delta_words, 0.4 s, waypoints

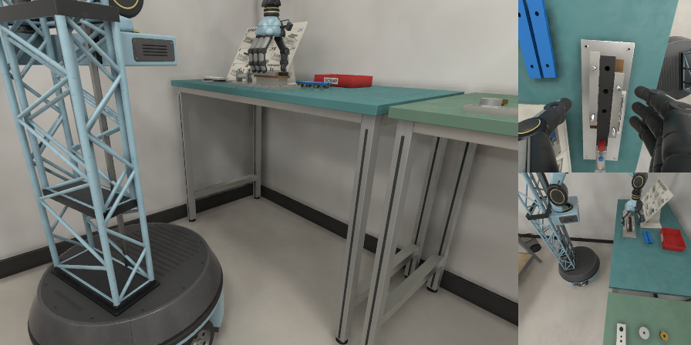R 47 20 1266, 1 100 0, -76 1 -65, 105, tips 0 -70 176, 30 59 178, 0 59 178, -30 58 178. Base. Camera 951, 0 35 94, 100 -1 0

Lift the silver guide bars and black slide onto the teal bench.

R down 13 close 23t500515500i500488500m500489500r500490500
